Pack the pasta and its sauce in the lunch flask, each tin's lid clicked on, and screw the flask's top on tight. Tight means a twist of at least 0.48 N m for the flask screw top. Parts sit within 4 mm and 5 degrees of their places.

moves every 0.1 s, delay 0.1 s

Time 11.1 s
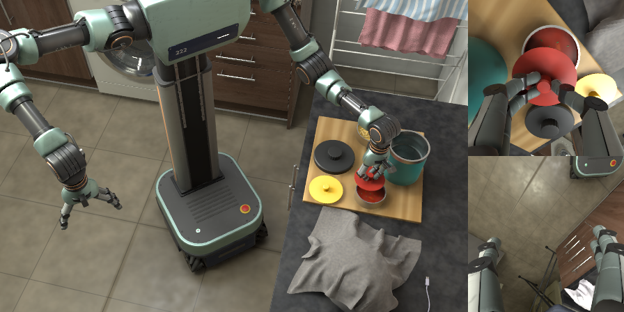C553 R391800432500600500589500546126t500425646i512574647m488574647e346710491 L597855498500600500411500454013t500515645i512485646m488485646e551795564

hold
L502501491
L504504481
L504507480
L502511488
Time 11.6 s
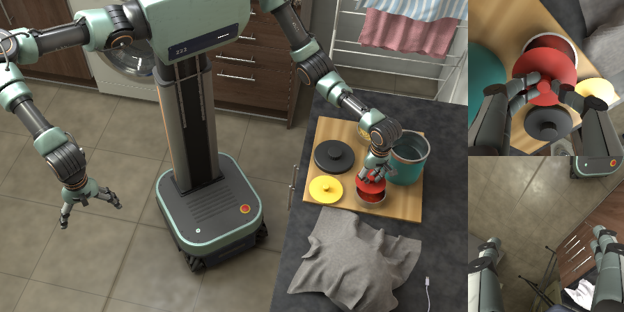C553 R391800433500600500589500546126t500425646i512574647m488574647e346710491 L597856496500600500411500454013t500515645i512485646m488485646e551793559

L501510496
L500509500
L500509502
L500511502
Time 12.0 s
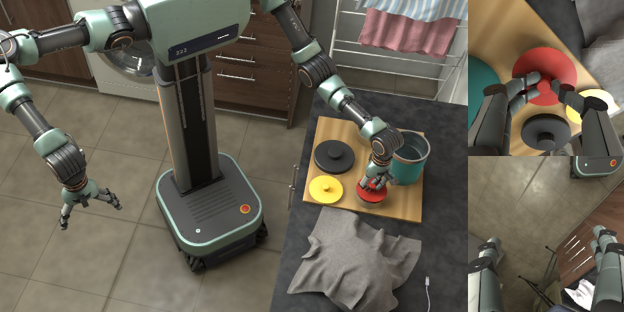C553 R391800432500600500589500546126t500425646i512574647m488574647e346710491 L598860491500600501411500454013t500515645i512485646m488485646e551790554

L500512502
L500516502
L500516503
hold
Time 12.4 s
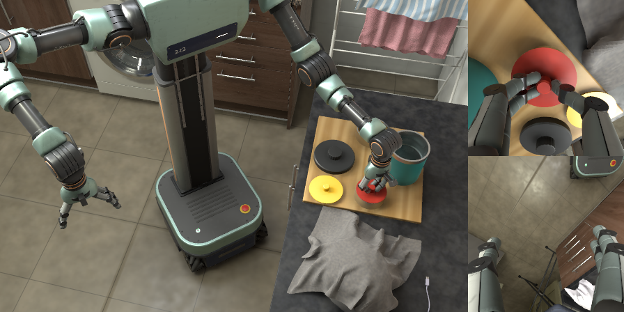C553 R390800433500600500589500546126t500425646i512574647m488574647e346710491 L598862491501600500411501454012t500514644i512485646m488485646e552788553

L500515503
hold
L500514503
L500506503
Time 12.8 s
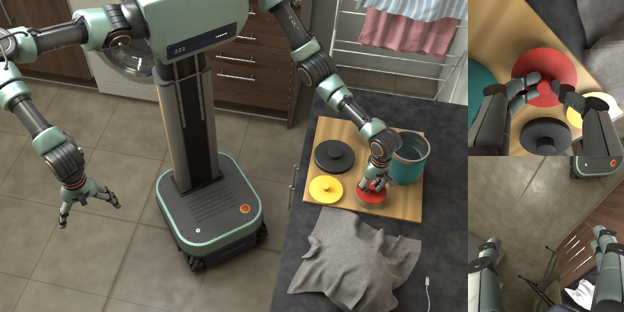C553 R390800433500600500589500546126t500425646i512574647m488574647e347709491 L598862491501600500411500454012t500514644i512485645m488485645e552788553

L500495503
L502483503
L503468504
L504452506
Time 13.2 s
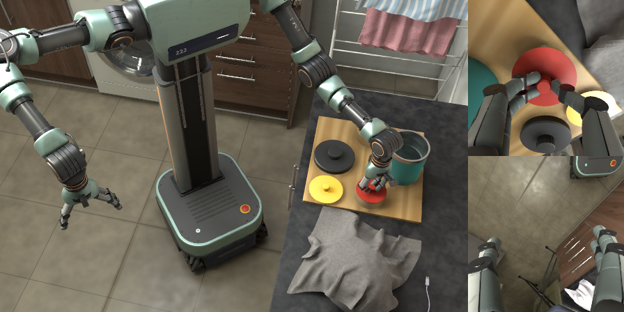C553 R392800432500600500589500546126t500425646i512574647m488574647e347710491 L598861491500600501411500454013t500514645i512484646m488485646e551790554

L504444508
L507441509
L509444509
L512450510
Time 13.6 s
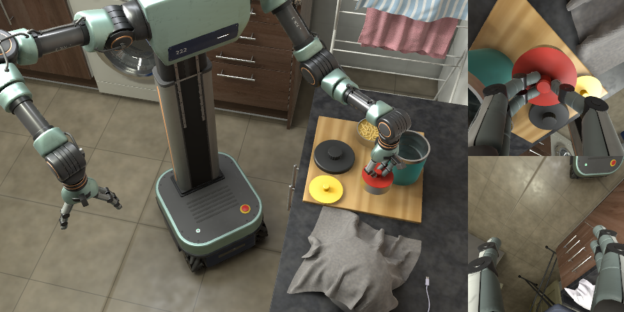C553 R391800433500600500589500546126t500425646i512574647m488574647e346711491 L600840493500600500411500454013t500514645i512484646m488485646e554790558

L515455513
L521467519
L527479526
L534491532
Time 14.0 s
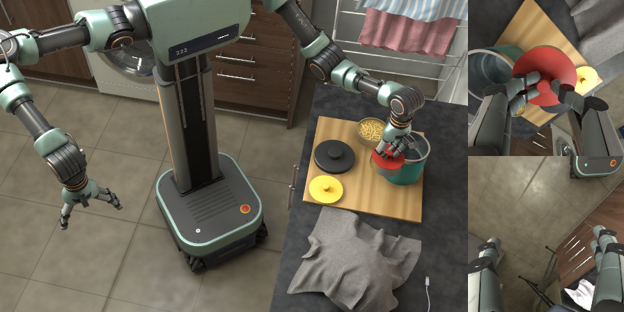C553 R391800432500600500589500546126t500425646i512574647m488574647e346710491 L607822498500600500411500454013t500514645i512484646m488485646e561786561

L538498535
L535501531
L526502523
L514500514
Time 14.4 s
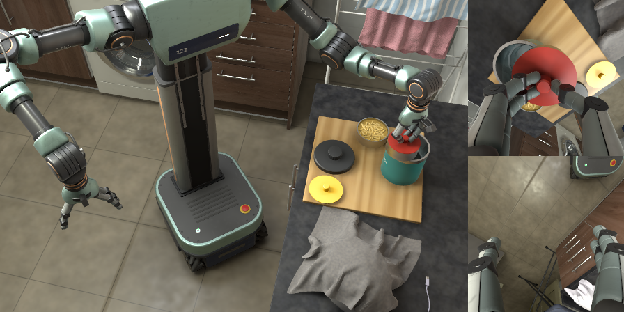C553 R391800433500600500589500546126t500425646i512574647m488574647e346710491 L621821511500600500411500454013t500514645i512484646m488485646e570782569

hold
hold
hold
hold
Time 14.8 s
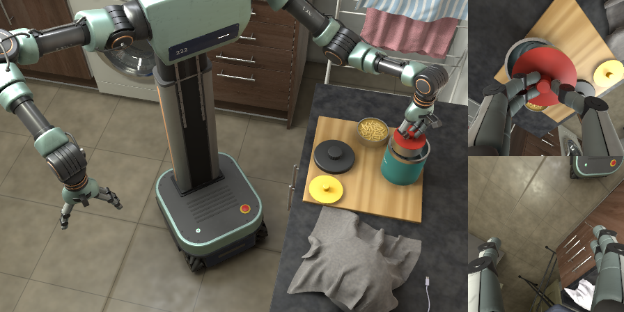C553 R391800433500600500589500546126t500425646i512574647m488574647e346710491 L624821514500600500411500454013t500514645i512484646m488485646e572781572

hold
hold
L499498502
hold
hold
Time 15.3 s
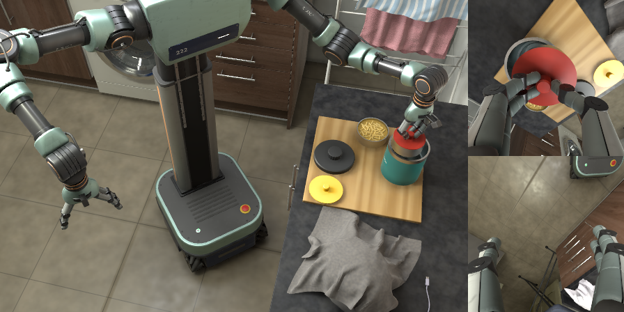C553 R391800433500600500589500546126t500425646i512574647m488574647e346710491 L624822514500600500411500454013t500514645i512484646m488485646e572781572

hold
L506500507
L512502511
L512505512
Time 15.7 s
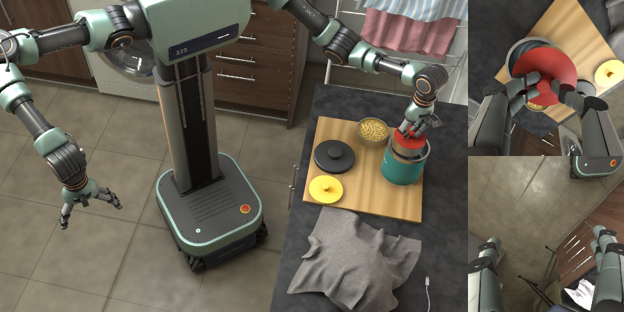C553 R391800432500600500589500546126t500425646i512574647m488574647e346710491 L626822516500600500411500454013t500514645i512484646m488485646e572780572

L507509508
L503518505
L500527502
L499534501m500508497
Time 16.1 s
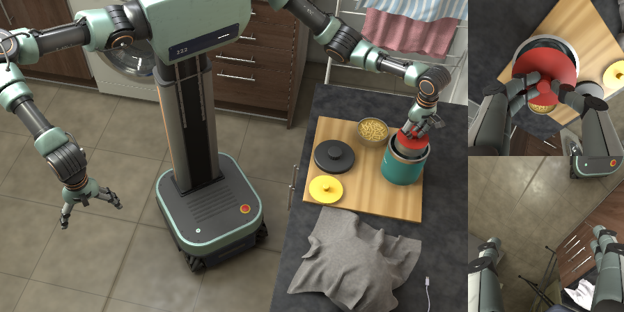C553 R391800433500600500589500546126t500425646i512574647m488574647e346710491 L629828518500600500411500454013t500514645i512484646m488485646e573780574

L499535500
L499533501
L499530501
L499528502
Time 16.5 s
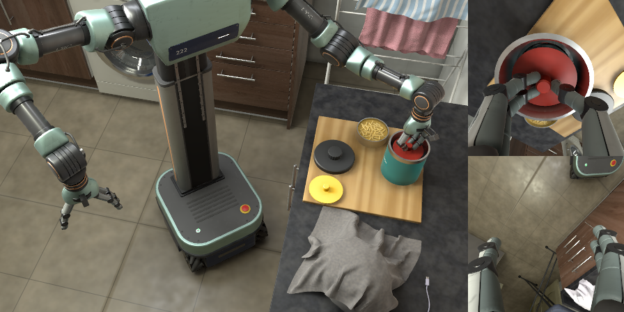C553 R391800432500600500589500546126t500425646i512574647m488574647e346710491 L629843518500600500411500454013t500514645i512484646m488485646e570783572

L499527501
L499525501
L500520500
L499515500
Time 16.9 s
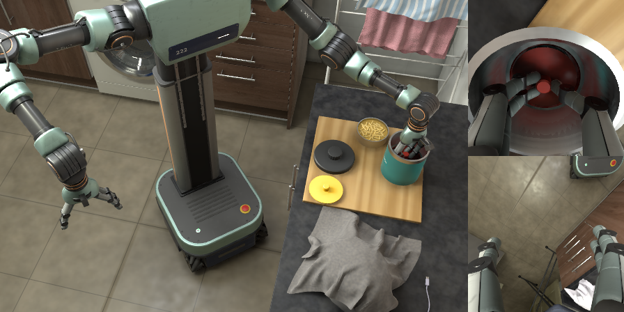C553 R391800433500600500589500546126t500425646i512574647m488574647e346710491 L629855518500600500411500454013t500514645i512484646m488485646e569783569

L499510501t500493497i500506498m500506497
L500503502t500498499i500502499m500502499
Lt500501500i500499500m500499500
L500498502t500502500i500497500m500497500
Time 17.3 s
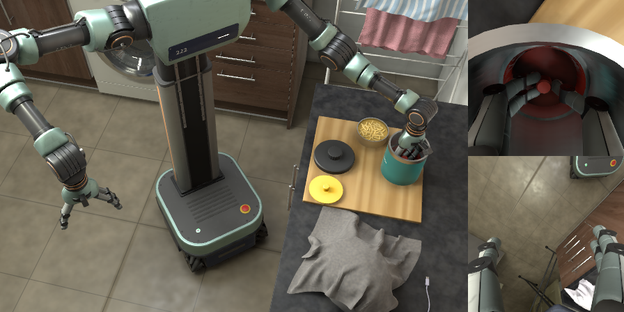C553 R391800433500600500589500546126t500425646i512574647m488574647e346710491 L629859518500600500411500454014t500516645i512484646m488485646e568782567

hold
Lm500498500
Li500499500
L499496502i500501500
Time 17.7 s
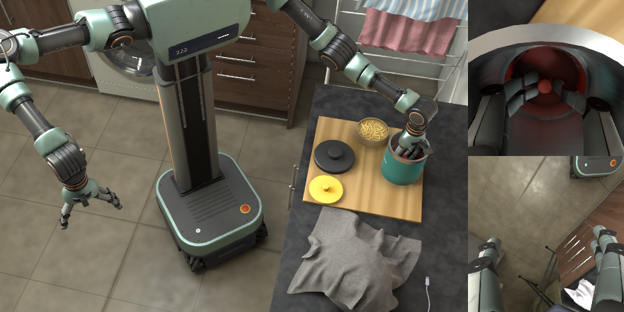C553 R391800433500600500589500546126t500425646i512574647m488574647e346710491 L629859518500600500411500454019t500518645i512482646m488482646e568782567

L499481502i500501500
L500464501
L500450501
L496447501t500503500i500497500m500498500
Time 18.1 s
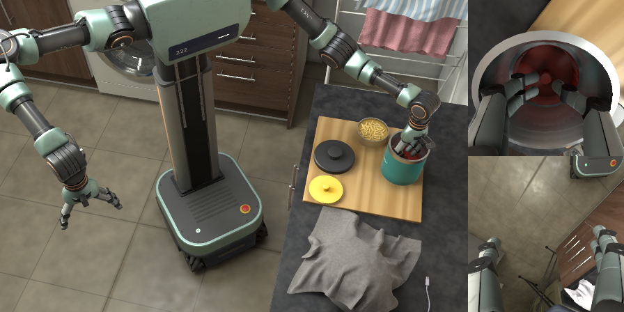C553 R391800433500600500589500546126t500425646i512574647m488574647e346710491 L629849518500600500411500454018t500517645i512482646m488482646e569783570

L484454497t500504500
L469471492
L454484487m500499500
L447493485t500501501
